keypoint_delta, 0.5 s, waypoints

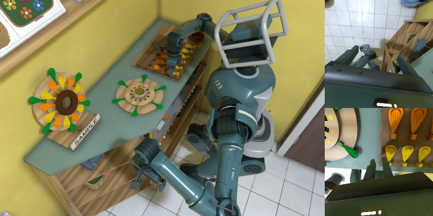R 74 976 1034, -1 100 -1, 19 1 98, 20. L -27 905 399, 0 100 1, -80 0 60, 110. Base. Camera 1840, 2 78 63, 100 -3 0

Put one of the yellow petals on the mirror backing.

R532506524491500503509500497 L501500500500500499499500498 B500500500
